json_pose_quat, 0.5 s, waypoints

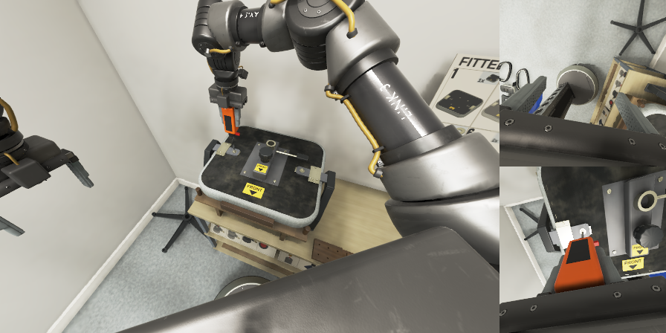R 631 -86 400, 1 0 -100, -57 -82 0, 42. L 376 314 454, -11 12 -99, 81 -57 -16, 110. Base. Head -15 50. Camera 123 -19 752, 62 -17 -76, -26 -97 0
{"right": {"position": [0.631, -0.086, 0.400], "rotation": [0.000, 0.954, -0.301, 0.005], "gripper": 0.042}, "left": {"position": [0.376, 0.314, 0.454], "rotation": [0.081, -0.885, -0.459, 0.022], "gripper": 0.110}, "base": [0.000, 0.000, 0.000], "head": [-0.261, 0.872]}

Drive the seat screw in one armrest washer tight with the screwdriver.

{"right": {"position": [0.631, -0.087, 0.401], "rotation": [0.000, 0.960, -0.278, 0.000], "gripper": 0.032}, "left": {"position": [0.377, 0.314, 0.454]}}
